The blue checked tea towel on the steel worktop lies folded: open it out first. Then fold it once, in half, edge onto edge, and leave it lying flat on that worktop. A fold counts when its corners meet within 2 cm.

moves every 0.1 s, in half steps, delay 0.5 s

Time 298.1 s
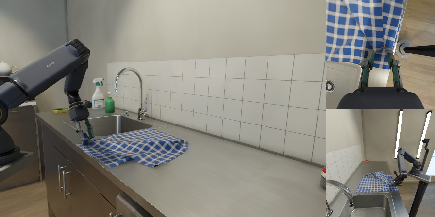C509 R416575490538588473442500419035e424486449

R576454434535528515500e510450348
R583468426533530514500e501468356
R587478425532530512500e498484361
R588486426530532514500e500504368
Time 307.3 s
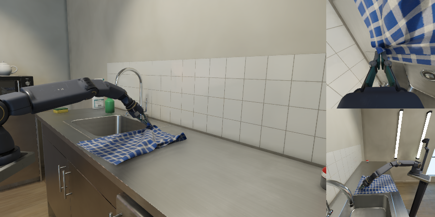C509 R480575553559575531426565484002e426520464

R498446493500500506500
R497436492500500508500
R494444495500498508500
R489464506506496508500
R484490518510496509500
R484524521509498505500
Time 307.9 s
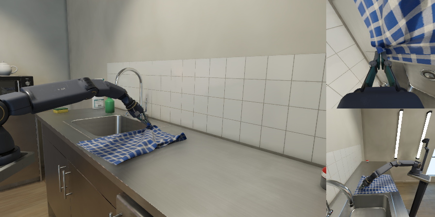C509 R480573553558575532425564484002e426519464

R490548518
R495552512503500497500
R499546507501500496500
R500536503
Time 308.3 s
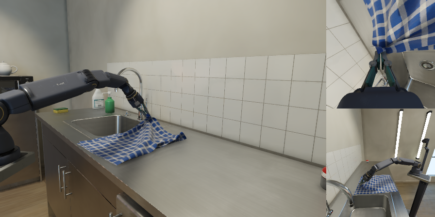C509 R479561552553578534421560484002e427512461

R499528501
R501514501
R500504500
hold
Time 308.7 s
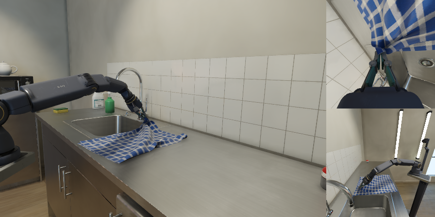C509 R476569556551577538420559486002e426516463

R500500500
hold
R500500500499500499532
hold
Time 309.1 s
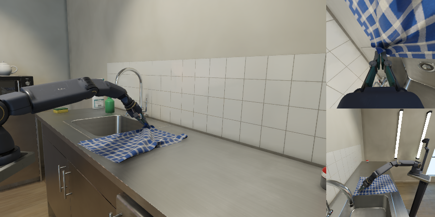C509 R476575556552577538421560486002e426519464

hold
hold
hold
hold
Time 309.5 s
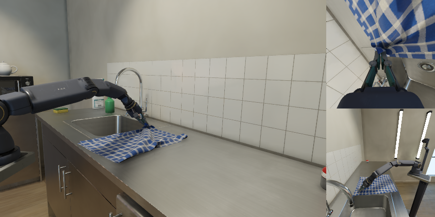C509 R476575556552577538421560486002e426519464

hold
hold
R500500500500500500511
R500470508506498503500
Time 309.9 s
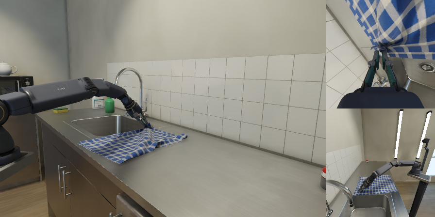C509 R476575556552577537421560486011e426519464

R501424520516494506500e516470482
R502408507507482504500
R503424479486468498500
R504446463470458494500
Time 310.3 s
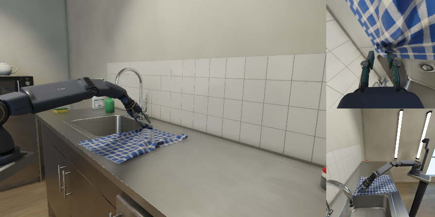C509 R476575556552577537421560486034e426519464

R503466457464454492500
R502480456466452493500
R503488452466452493500
R503490452467452495500
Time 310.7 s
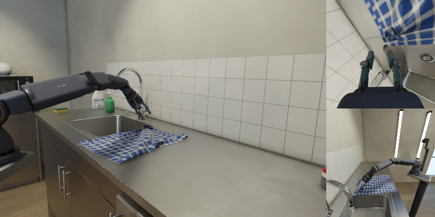C509 R476560557546576545422559480039e428514461

R503494452469450496500
R502498464477464498500
R501498484489484501500
R500500497
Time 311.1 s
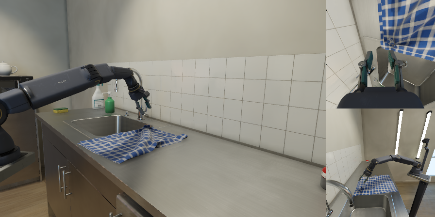C509 R477553548536585539439553440042e432507455

hold
R500500500500502500496
R502510504497488494500
R502524513494466486500
